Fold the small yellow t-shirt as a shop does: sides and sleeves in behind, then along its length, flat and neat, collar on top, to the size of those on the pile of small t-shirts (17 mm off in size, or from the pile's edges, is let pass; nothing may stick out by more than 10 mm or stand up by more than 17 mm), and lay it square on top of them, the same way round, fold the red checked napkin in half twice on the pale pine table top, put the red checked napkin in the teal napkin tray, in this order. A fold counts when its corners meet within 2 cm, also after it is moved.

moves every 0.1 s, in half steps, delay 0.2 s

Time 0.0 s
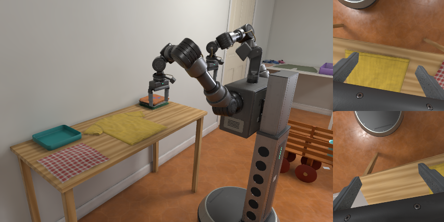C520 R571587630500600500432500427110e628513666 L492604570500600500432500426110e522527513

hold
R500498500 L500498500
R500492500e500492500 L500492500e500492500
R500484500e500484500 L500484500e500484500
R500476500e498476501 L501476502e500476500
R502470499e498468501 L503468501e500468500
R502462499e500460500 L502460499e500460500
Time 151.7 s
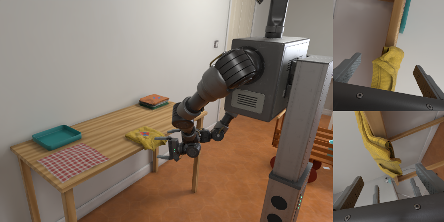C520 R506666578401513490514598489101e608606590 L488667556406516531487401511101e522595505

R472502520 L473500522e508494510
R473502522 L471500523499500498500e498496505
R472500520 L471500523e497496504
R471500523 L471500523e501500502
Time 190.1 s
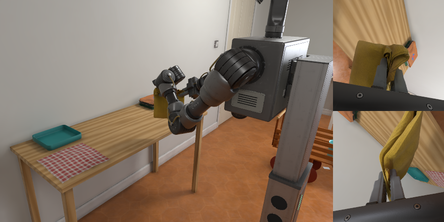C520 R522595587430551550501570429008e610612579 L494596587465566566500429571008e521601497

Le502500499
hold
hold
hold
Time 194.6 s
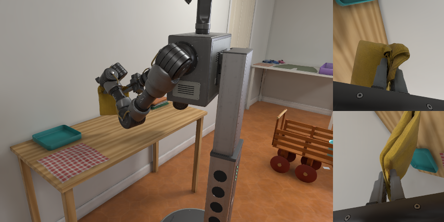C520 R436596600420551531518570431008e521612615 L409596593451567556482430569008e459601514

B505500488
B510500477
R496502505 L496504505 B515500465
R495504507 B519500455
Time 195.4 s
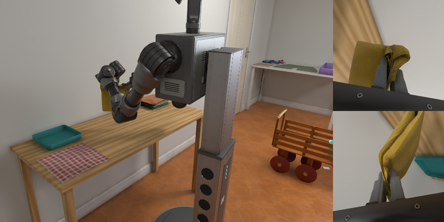C520 R440595622426551544507570429008e528613625 L412596620460566563494429570008e448601537

R499502503500502500500 L499502503 B534498421
B535498419
B536497417
B535497418
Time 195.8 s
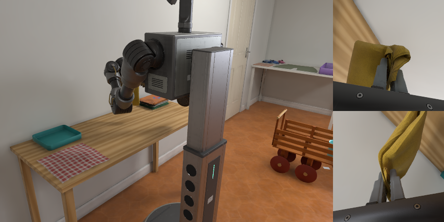C520 R452596650438551559491570430008e539612634 L425596654475567570509429570008e441601566

B534497421
B533497425
B530498432
B527498439
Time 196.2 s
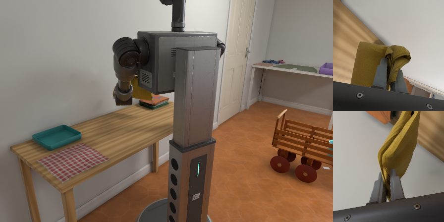C520 R473596677454551573474570434008e553612640 L447596688492567574526429566008e442601598

B524498445
B521499455
L499498498 B517499465
R496498497 B512499474
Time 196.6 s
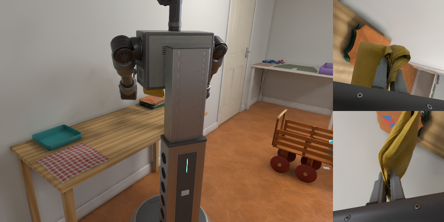C520 R492596694468551580462570440008e563612643 L469596709506567574537429560008e446601620

L496498497 B506499484
R497496495500498500500 L497498495
hold
R501498497500500500500
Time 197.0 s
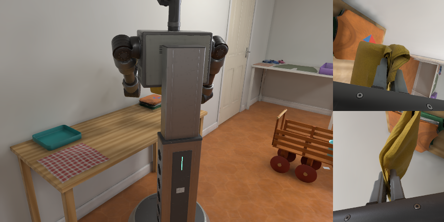C520 R499596700473551581459570442008e566612644 L477596716511567574541430558008e449601626

hold
hold
hold
hold
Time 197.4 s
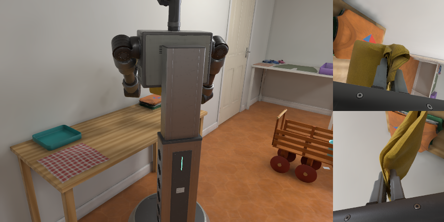C520 R499595699472551581459570442008e566613643 L477596715511566574541429558008e449601626

hold
L499498498
hold
B500500500
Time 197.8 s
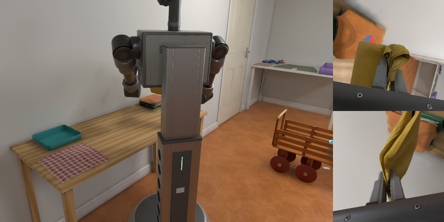C520 R499595699472551581459570442008e566613643 L477596715511566574541429558008e449601626

hold
hold
hold
hold
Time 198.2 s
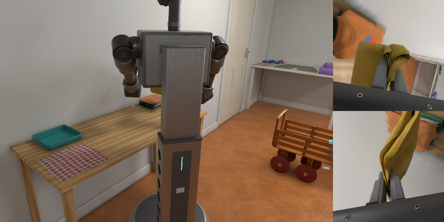C520 R499595699472551581459570442008e566613643 L477596715511567574541429558008e449601626

hold
L500500500
hold
hold
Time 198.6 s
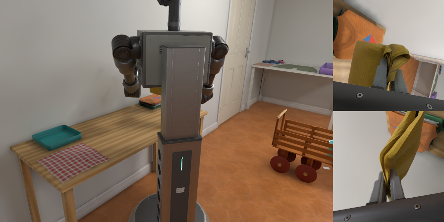C520 R499595699472551581459570442008e566613643 L477596715511567574541429558008e449601626

hold
hold
hold
hold
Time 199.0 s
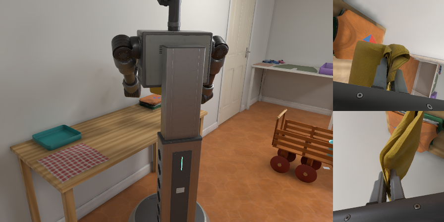C520 R499595699472551581459570442008e566613643 L477596715511567574541429558008e449601626

hold
hold
hold
hold
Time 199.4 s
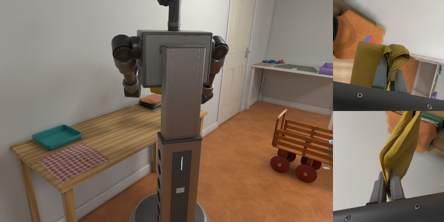C520 R499595699472551581459570442008e566613643 L477596715511567574541429558008e449601626

hold
hold
hold
hold
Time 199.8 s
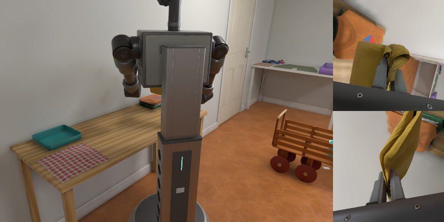C520 R499595699472551581459570442008e566613643 L477596715511567574541429558008e449601626

hold
hold
hold
hold
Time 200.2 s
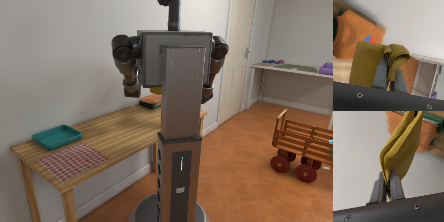C520 R499595699472551581459570442008e566613643 L477596715511567574541429558008e449601626

hold
hold
hold
R498500505 L499500507
R496500514 L497500515
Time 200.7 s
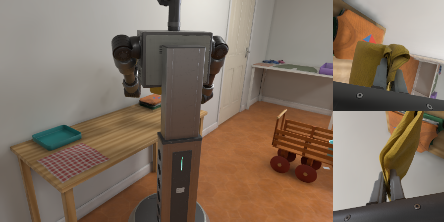C520 R499595699472551581459570442008e566613643 L477596715511567574541429558008e449601626

R495500524 L495500524
R493500529 L493500529
R492500532 L491500533500502500500
R490500535500502500500 L491500537
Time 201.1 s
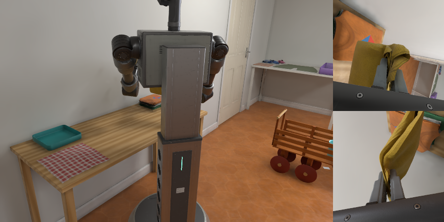C520 R498595702472551581459570442008e566610647 L476596719510567574541429558008e442598629

R488502541 L492500543
R489502547 L492500548
R489504550 L490502551
R491504553 L491504553500502500500
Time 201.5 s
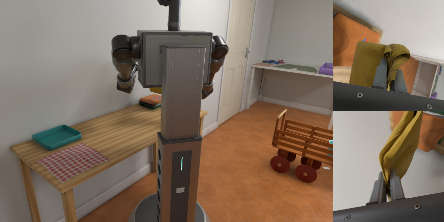C520 R496596710473551582458570442008e568603657 L475596727511567574541430558008e434592635

R489504554500502500500 L493504557
R492504555 L494504558502502499500
R496508555500502500500 L496504555502502499500
R502510554e535382567 L500506550
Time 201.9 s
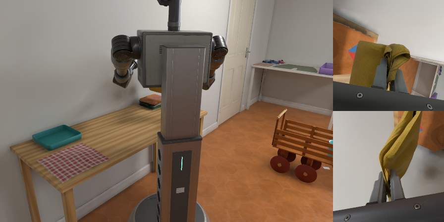C520 R494597721474551582458571443008e574586674 L473597739512567573542430558008e429584640

R506510547500502500500e525408545 L506506547501504502500
R510508543e523434529 L508506544
R515508535e523452517 L513506536
R517508531e523460512 L519510531
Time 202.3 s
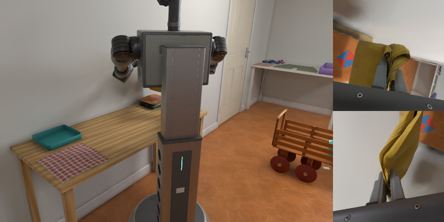C520 R495598732476551583457571444008e580566685 L473599749513567573543430556008e431576645

R521512530e524468507 L522510531
R523516533e523472504 L525514532
R525520532e523474504 L527516533
R524520530500500500500e518478504 L525522529
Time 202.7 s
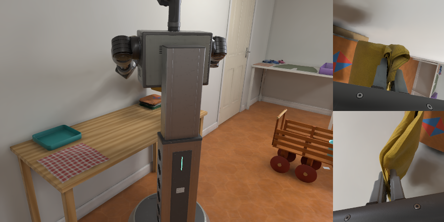C520 R498601739476551583457571444008e585559687 L477601756513567573543429556008e437571649

R523522526 L520522528
R518522520 L516522521
R511524512 L512520514
R507522508 L506522506
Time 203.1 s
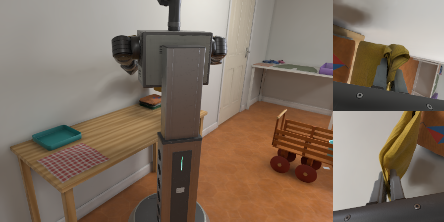C520 R503605745476551583457571444008e588556687 L482606763513567573543429556008e445565652

R501522502 L501522502502500499500
R497522495502500499500 L496524497
R495524491 L496524493502502499500
R495522491 L494522490502502499500
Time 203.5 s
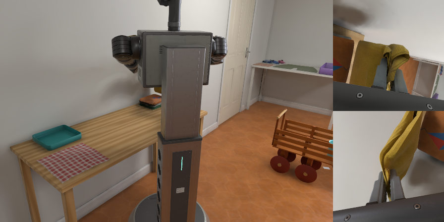C520 R504610747476551583457571444008e588556687 L483610764513566574543429556008e448565652

R494522490502500499500 L492522490503500498500
R491520489 L492520490
R490518487503500498500 L491518489502500499500
R490516485 L490516485502500499500
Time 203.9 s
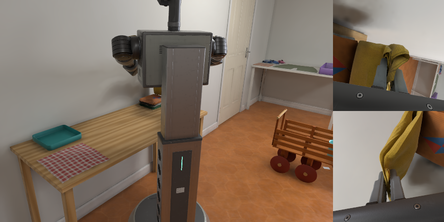C520 R503615745476550583458572445008e586558687 L482615762514565575542428555008e445570650

R490516485503500498500 L489516483503500498500
R489514483 L489514483
R487510484501500497500 L487512484503500498500
R489510483501500497500 L490508485
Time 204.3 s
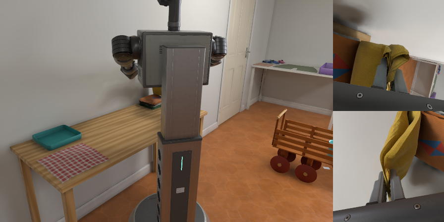C520 R501618742477549584459574446008e583559687 L480618759515564576541427554008e441576647

R490508485 L490508485502502499500
R490508487502500499500 L490506487502502499500
R491506489 L490506490
R492504490502502499500 L492506490502500499500
